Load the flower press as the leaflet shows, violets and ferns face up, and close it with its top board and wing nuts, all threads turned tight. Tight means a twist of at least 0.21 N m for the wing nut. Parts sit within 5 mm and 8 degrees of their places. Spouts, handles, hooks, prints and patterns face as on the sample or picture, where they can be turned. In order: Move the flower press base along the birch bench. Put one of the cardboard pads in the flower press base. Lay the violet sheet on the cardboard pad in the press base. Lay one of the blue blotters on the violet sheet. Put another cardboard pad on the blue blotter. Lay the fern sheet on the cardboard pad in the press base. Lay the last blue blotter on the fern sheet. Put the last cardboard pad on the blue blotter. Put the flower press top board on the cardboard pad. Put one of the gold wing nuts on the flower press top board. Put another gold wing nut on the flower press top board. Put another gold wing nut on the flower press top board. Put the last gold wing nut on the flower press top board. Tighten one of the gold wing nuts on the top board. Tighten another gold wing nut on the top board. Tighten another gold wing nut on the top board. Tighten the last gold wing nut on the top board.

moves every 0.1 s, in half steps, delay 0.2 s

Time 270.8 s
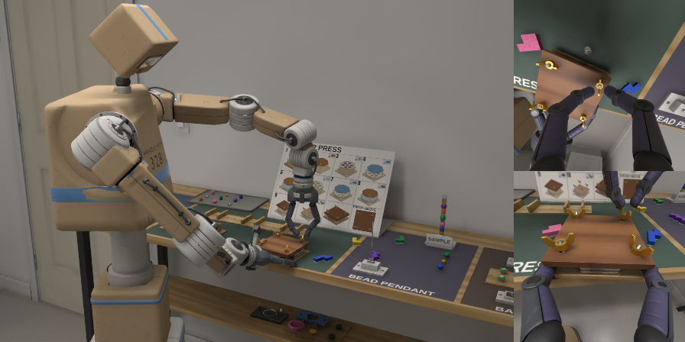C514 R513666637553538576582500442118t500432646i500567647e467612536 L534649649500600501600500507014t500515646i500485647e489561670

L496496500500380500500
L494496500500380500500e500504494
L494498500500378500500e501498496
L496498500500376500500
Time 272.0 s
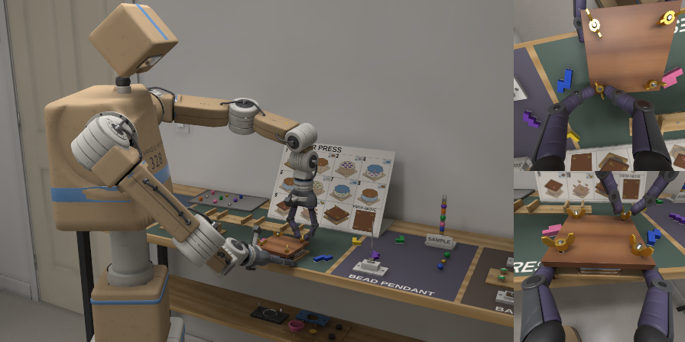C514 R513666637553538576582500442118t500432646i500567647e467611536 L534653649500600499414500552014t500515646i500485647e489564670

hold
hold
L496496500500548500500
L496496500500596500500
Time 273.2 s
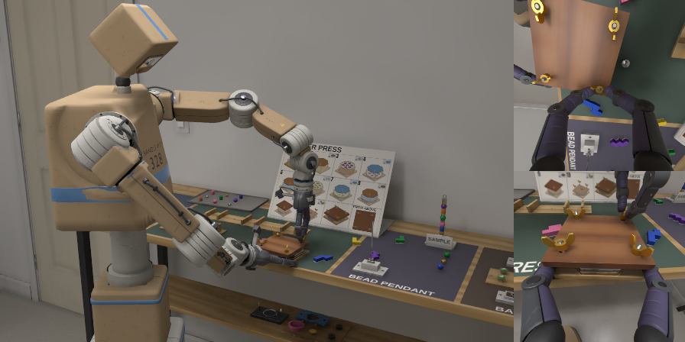C514 R513666637553538576582500442118t500432646i500567647e467611536 L534653649499600500564501577015t500517646i500484647e489558669

L496498500501620498500
L496498499501620498500t500499500i500501500e501504496
L496496499500622500500
L496498499500622500500e500504496
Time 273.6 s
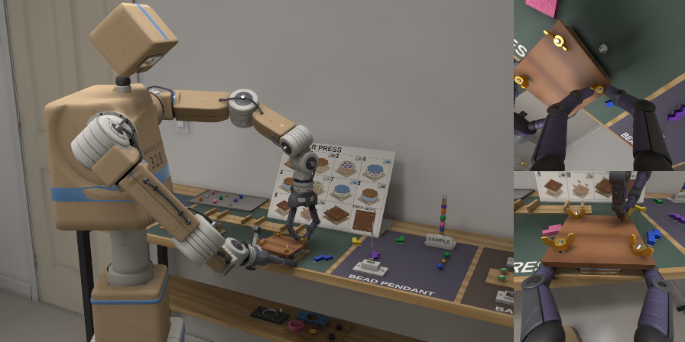C514 R513666637554538576582500442118t500432646i500567647e467611536 L534653649500600501599500513016t500517646i500484647e489558670

L496496499500620500500t500499500e499506497
L494498500500618500500e500506500
L496496500500618500500e501506498
R498498499 L496496500500604500500
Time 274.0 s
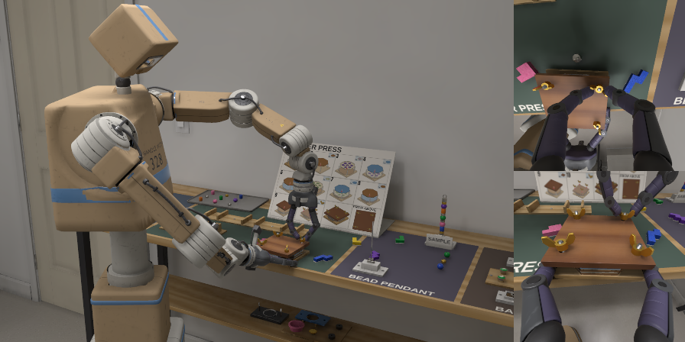C514 R513666637554538576581500442118t500432646i500567647e467612536 L534653649500600501573500432015t500516646i500484647e489558670

L496496500500522500500i500502499
L496492500500434500500t500499499
L496488500500386500500
L496484500500378500500i500500501
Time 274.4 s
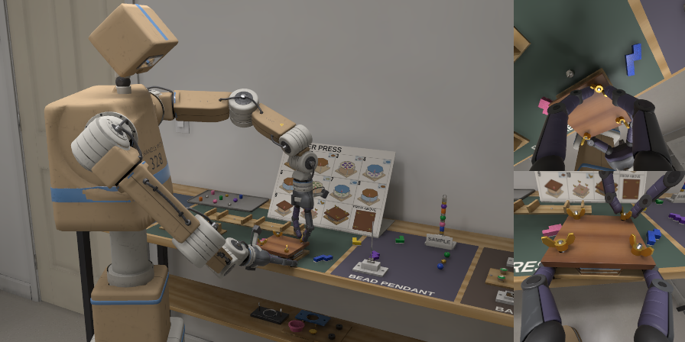C514 R513666637553538576582500442118t500432646i500567647e467612536 L534653649500600501559500419014t500515646i500485646e489559671

L496484500500380500500t500501501i500499501
L496484500500378500500
L496488500500380500500e501502492
L496490500502376501500e499496487
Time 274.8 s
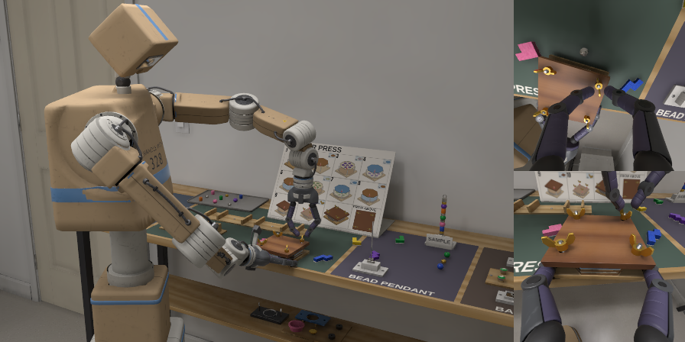C514 R513666637553538576582500442118t500432646i500567647e467612536 L534650649500600500600500494015t500516646i500485647e489561671

L496492500502376501500e499498485
L494496500500378500500e500502494
L494498500500378500500e498502493
L496498500500378500500
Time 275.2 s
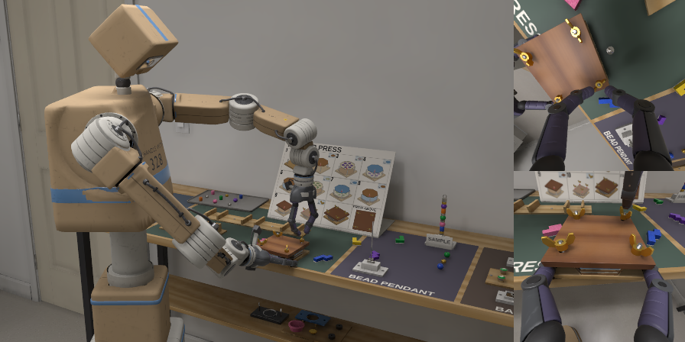C514 R513666637553538576582500442118t500432646i500567647e467611536 L534649649499600500559500581015t500516646i500485647e489560670

L496498500500376500500e500504496
L496500500500378500500
L496504500500380500500e498506495
L494512500500376500500
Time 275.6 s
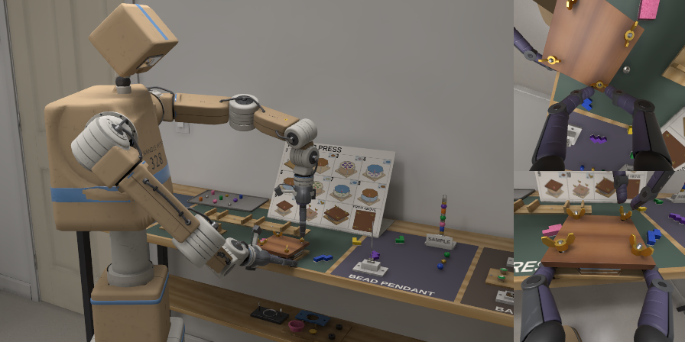C514 R513666637553538576582500442118t500432646i500567647e467611536 L534649649499600500485500599015t500516646i500485647e489561670

L494516500500376500500e498518493
L494516500500394500500e498512495
L496506500500476500500
L496500500500564500500
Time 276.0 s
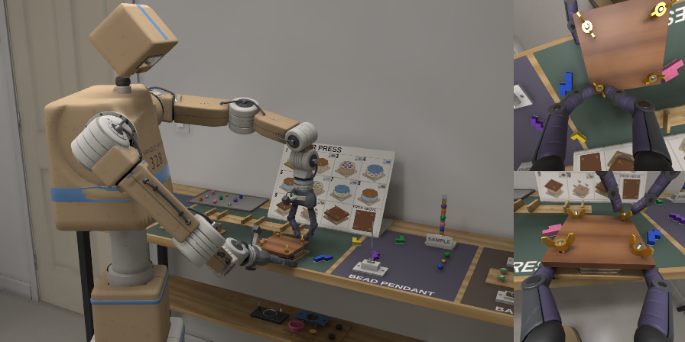C514 R513666637553538576582500442118t500432646i500567647e467611536 L534653649499600499416500554015t500516646i500485647e489564670

L496496500498612499500
L496496500498622499500
L496496500501622498500
L496496499501624498500i500500499
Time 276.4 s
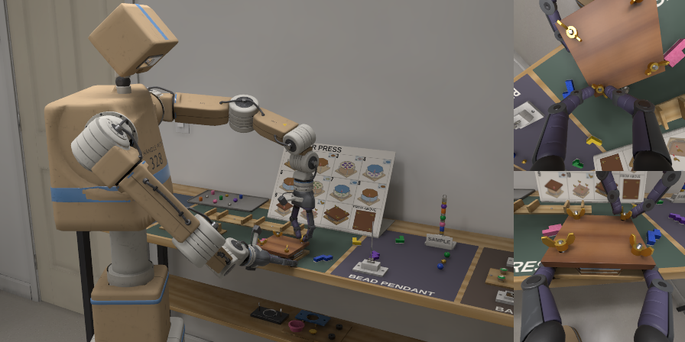C514 R513666637553538576582500442118t500432646i500567647e467611536 L534653649499600499464500593015t500516646i500484647e489561670

L496498500500622500500i500501499e500496489
L496498500500624500500t500499499
L496498500500620500500e501504492
L496496500500620500500e500508494
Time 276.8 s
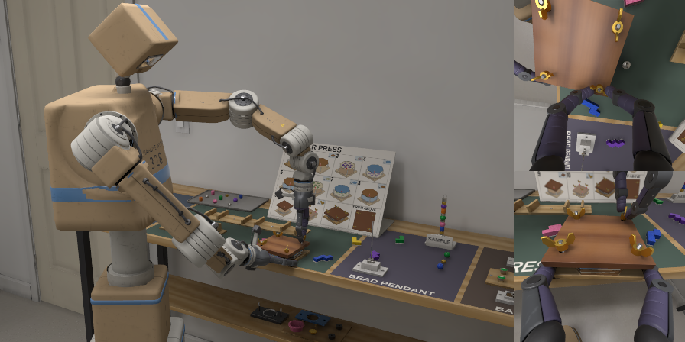C514 R513666637553538576582500442118t500432646i500567647e467611536 L534653649499600500560500580015t500516646i500484647e489558670

L496496499500622500500e498508493
L496496499500624500500t500499500
L496496500500624500500t500498500e498502495
L496496500500624500500e499506497
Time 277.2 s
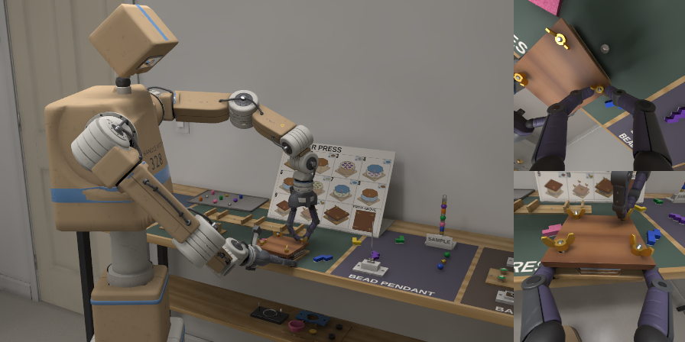C514 R513666637554538576581500442118t500432646i500567647e467612536 L534653649499600501600501505016t500517646i500484647e489558669

L496498500498624499500e499506502
L496498500498622499500e499500502
L496498500501620498500i500502500e503502499
L496496500501608498500e500506500
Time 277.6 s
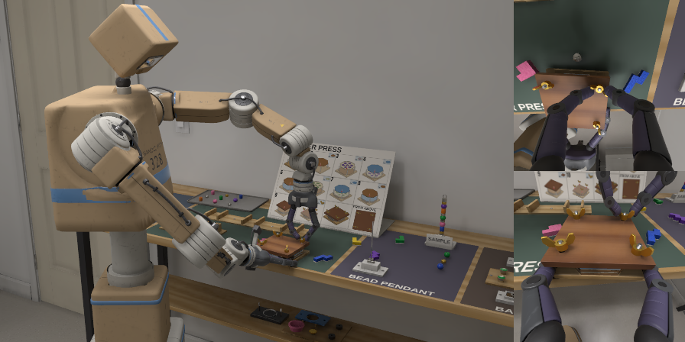C514 R513666637554538576582500442118t500432646i500567647e467611536 L534653649500600500575500434015t500516646i500484647e489558670

L496494499500526500500t500498499
L496492499500436500500
L496488500500386500500t500499499
L496486500500376500500t500501500i500499500
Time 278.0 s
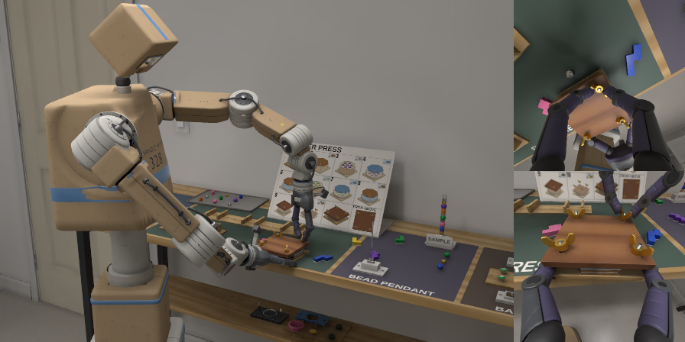C514 R513666637553538576582500442118t500432646i500567647e467611536 L534652648501600501567500426012t500514646i500486647e489559671

L496484500500378500500i500499500
L496484500500376500500e501504492
L496486500500376500500e501498492
L496490500500378500500e501496492
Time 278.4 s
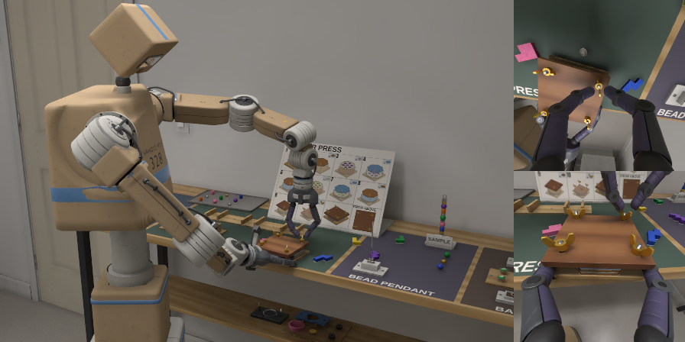C514 R513666637553538576582500442118t500432646i500567647e467611536 L534650649500600501600500495014t500515646i500485647e489561671

L496492500500378500500e502500490
L496496500499376502500e498502489
L494498500499378502500
L496496500500378500500e502504494
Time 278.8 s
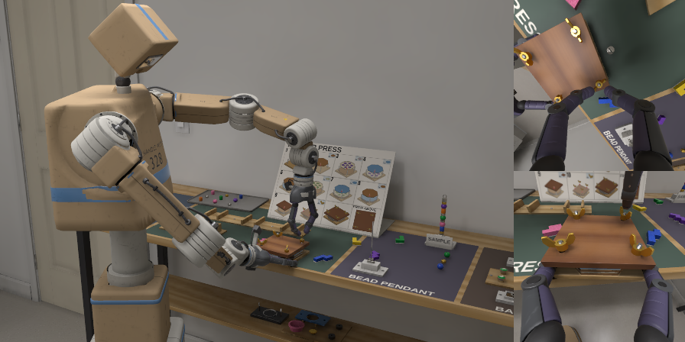C514 R513666637553538576582500442118t500432646i500567647e467611536 L534649649499600500567500574014t500515646i500485647e489561670

L494498500502380501500e498498495
L494500500500380500500
L496506500500378500500e498510495
L495512502500376500500
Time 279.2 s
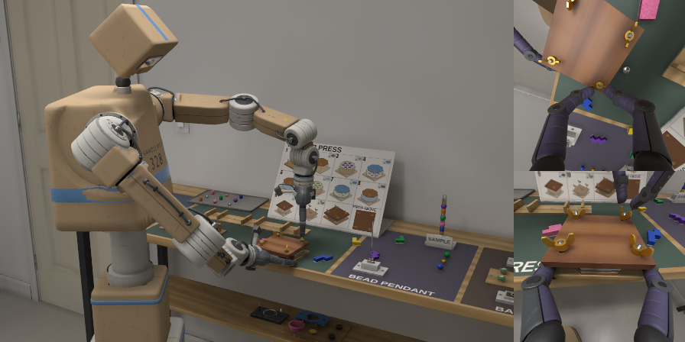C514 R513666637553538576582500442118t500432646i500567647e467612536 L534649648499600500486500599014t500515646i500485647e489561671

L496514500500378500500e497516490
L494516500500386500500e498518493
L496508500500428500500
L496502500500470500500
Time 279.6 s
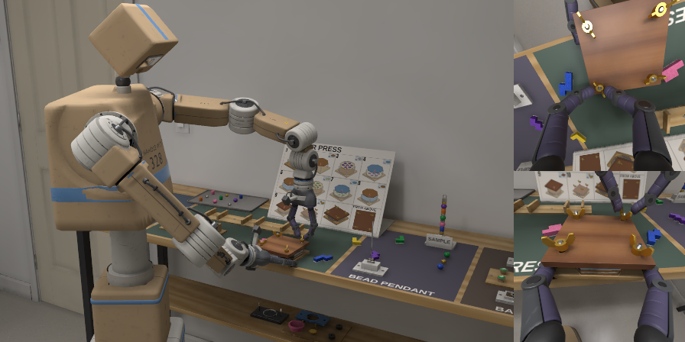C514 R513666637553538576582500442118t500432646i500567647e467611536 L534653649500600499415500553014t500515646i500485647e489564670

hold
hold
L494496500500548500500
L496496500500598500500
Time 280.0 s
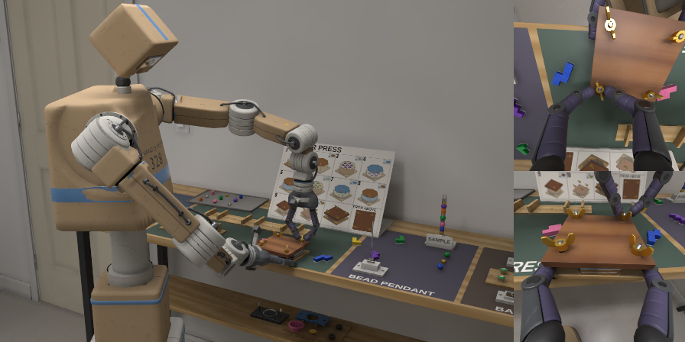C514 R513666637553538576582500442118t500432646i500567647e467611536 L534653649499600499409500541014t500515646i500485647e488565670

L496496499500622500500
L494496498500622500500
L494496500498624499500
L496496500498622499500
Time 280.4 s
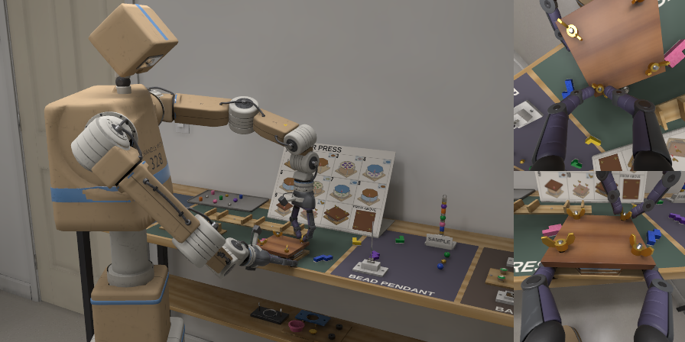C514 R513666637553538576582500442118t500432646i500567647e467611536 L534653648499600500474500597015t500516646i500485647e489562669

L496498500500624500500
L496498500501622498500e500496494
L496498500500624500500
L496498500500622500500e500506494
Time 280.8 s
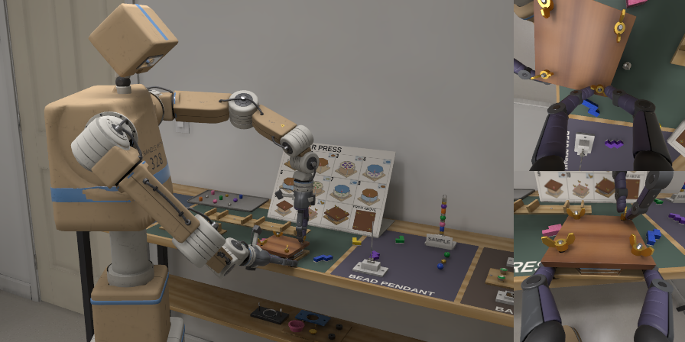C514 R513666637554538576582500442118t500432646i500567647e467611536 L534653649499600500549500587015t500516646i500484647e489559669

L496496500500622500500t500500501
Ri500464503 L496496500498620499500e502506501
L496496499500622500500e498508495
L496498500500620500500t500499500e498504495
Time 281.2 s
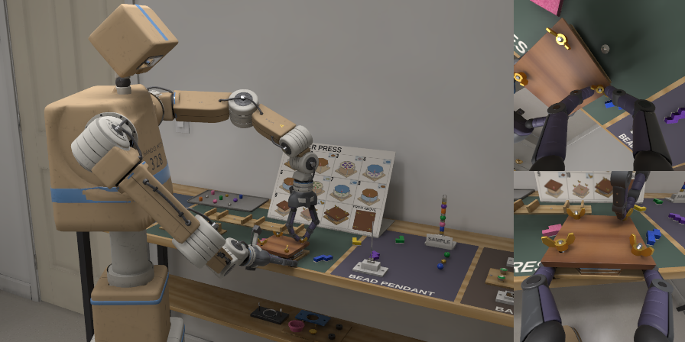C514 R513666637554538576581500442118t500432646i500567647e467612536 L534653649499600501599500517015t500516647i500484647e489558670

L496498499500622500500i500501499e498502495
L496498499498622499500t500499499e498502499
L496498500500622500500t500499499e499502497
L496496500501604498500i500501500e500506500
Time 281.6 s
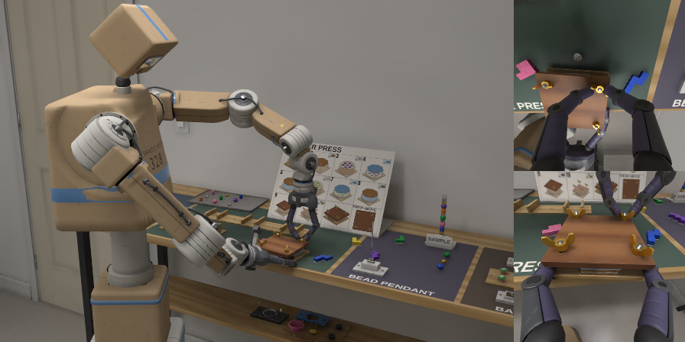C514 R513666637554538575581500442118t500432646i500567647e467612536 L534653649500600501575500434015t500516647i500484646e489558670

L496494499501522498500
L496492500500432500500i500502500
L496490500500388500500
L496484500500378500500i500501500
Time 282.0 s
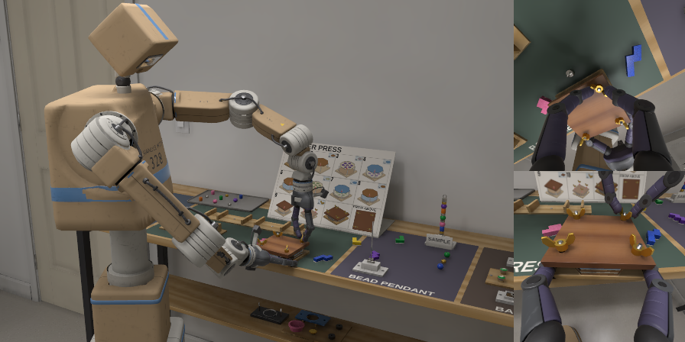C514 R513666637554538576582500442118t500432646i500567647e466611536 L534653649500600501569500427013t500516646i500485646e489560671

L496484500500376500500i500499500
L496484500500378500500e499504491
L494488500500378500500e500496494
L496488500500376500500e501496492
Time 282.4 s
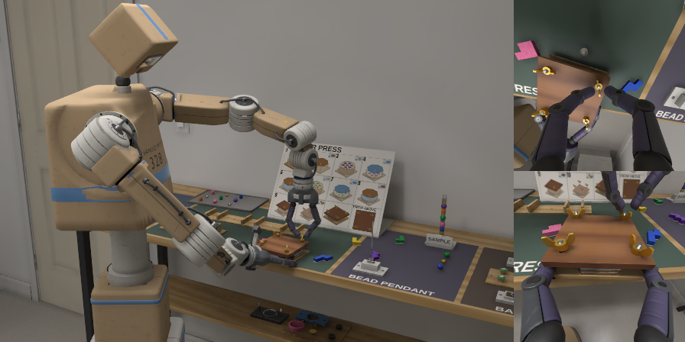C514 R513666637553538576582500442118t500432646i500567647e467611536 L534650649500600501600500496014t500516646i500485646e489562670

L496492500500376500500e499500491
L496496500500376500500e499500491
L496498500500376500500
L496496500500378500500e500502494
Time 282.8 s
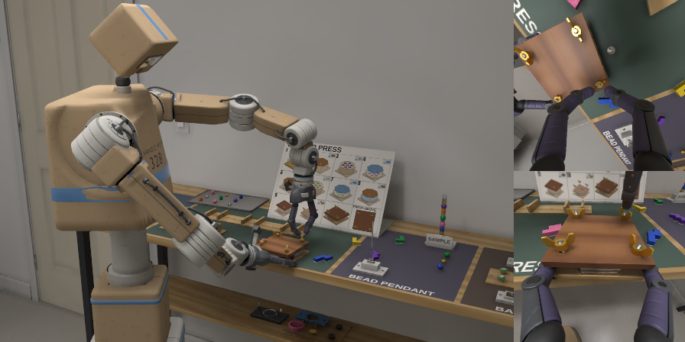C514 R513666637553538576582500442118t500432646i500567647e467611536 L534649649499600501566500575014t500516646i500485646e489561670

L494498500499376502500
L494500500500376500500e499502497
L494506500500376500500
L495512502500380500500e498514495
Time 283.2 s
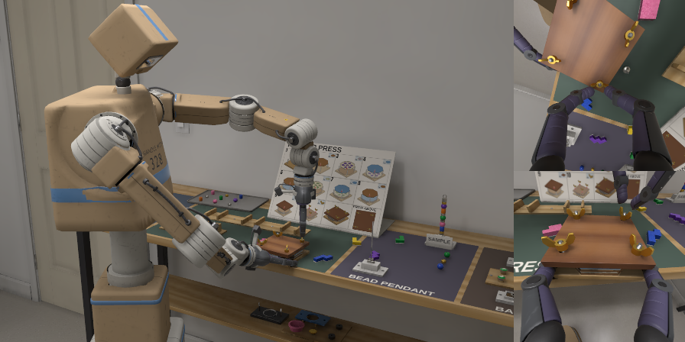C514 R513666637553538576582500442118t500432646i500567647e467612536 L534649648499600500482500598014t500516646i500485646e489561670

L495516502500376500500e498516493
L496514500500392500500e497516492
L496506499500476500500
L494502500500566500500
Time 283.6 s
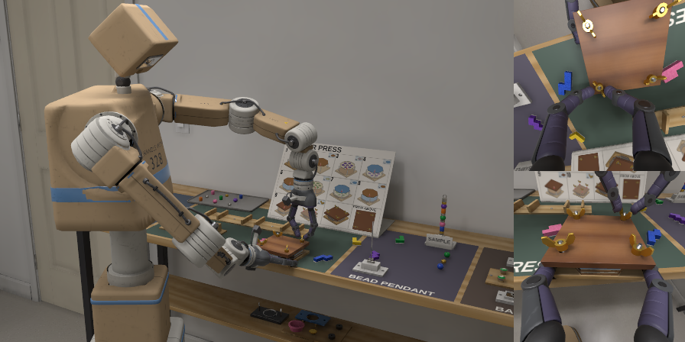C514 R513666637553538576582500442118t500432646i500567647e467611536 L534653649500600499415500553014t500516646i500485646e489564670

L496496500499612497500
L496496500498622499500
L496496500500622500500
L496496499500624500500
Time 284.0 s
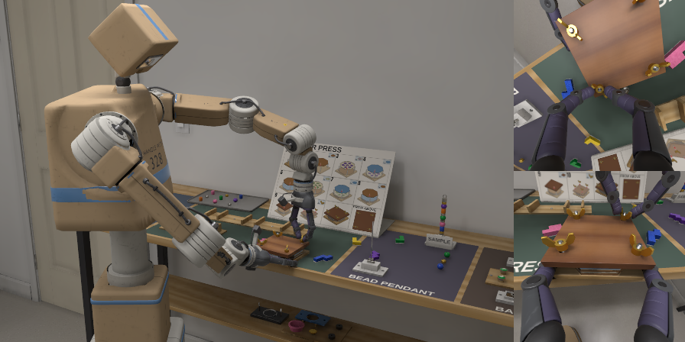C514 R513666637553538576582500442118t500432646i500567647e467611536 L534653649499600499473501596014t500516646i500485646e489562670

L496498499500622500500
L496498500500622500500e499496491
L496498500501624498500e500502496
L496496500501624498500e501504496
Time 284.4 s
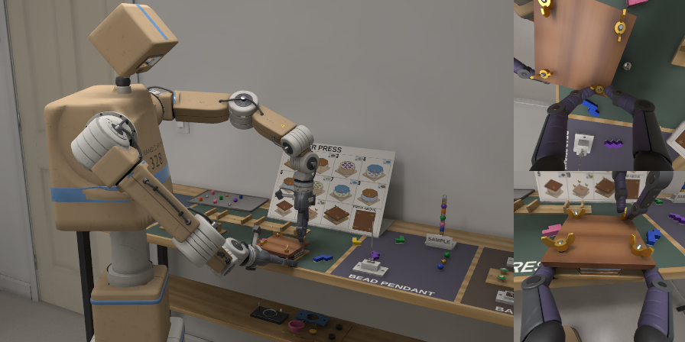C514 R513666637554538576581500442118t500432646i500567647e467612536 L534653649499600500557500582015t500516646i500484646e489559669

L496496500500624500500
L496498500500622500500i500501500e500504496
L496498499500624500500e498506495
L496498500500624500500e499504497
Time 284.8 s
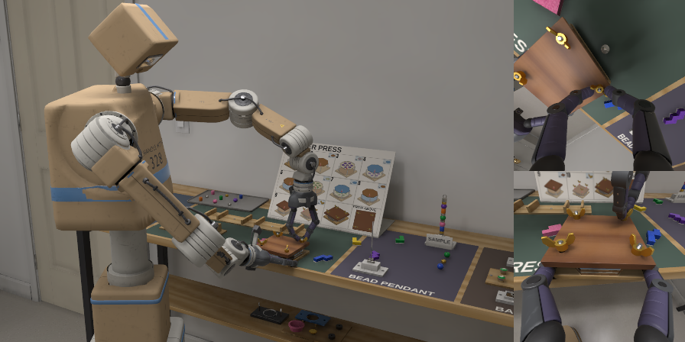C514 R513666637554538576581500442118t500432646i500567647e466611536 L534653649500600501600500507015t500516646i500484647e489558669

L496496500500624500500e499500497
L496496500500622500500e498504499
L496498499500622500500e499506497
L496498499500604500500i500501500e499506497
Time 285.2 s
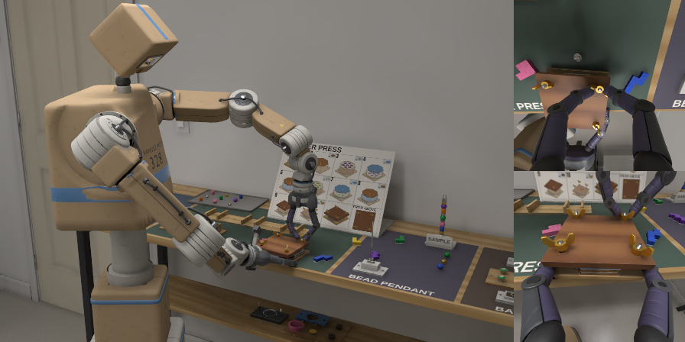C514 R513666637554538576581500442118t500432646i500567647e467611536 L534653649500600501568500426015t500516646i500484647e489558670

Re499498502 L496494500500524500500
L496492500500436500500
L496488500500386500500
L494486500500378500500
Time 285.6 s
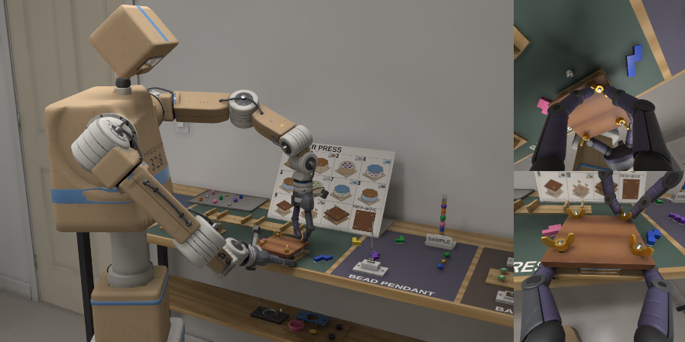C514 R513666637554538576581500442118t500432646i500567647e467611536 L534653649500600501561500421014t500516646i500485647e489559670

L496484500500378500500
L496486500500378500500
L496486500500380500500e501500492
L494490500500380500500e502494494
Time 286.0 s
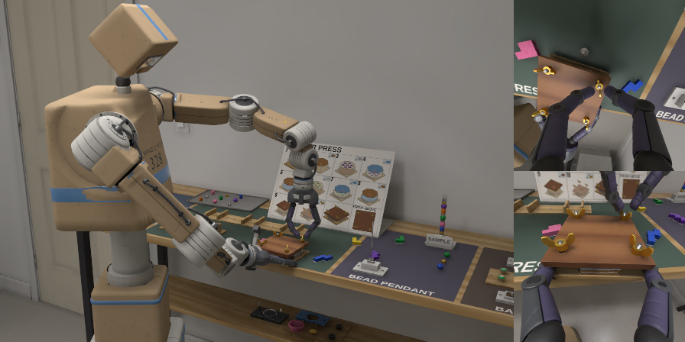C514 R513666637554538576581500442118t500432646i500567647e467612536 L534650649500600500600500509014t500516646i500485647e489562670

L494492500500380500500e500496494
L496496500500378500500e501502492
L496498500500376500500e501502492
L496498500500376500500
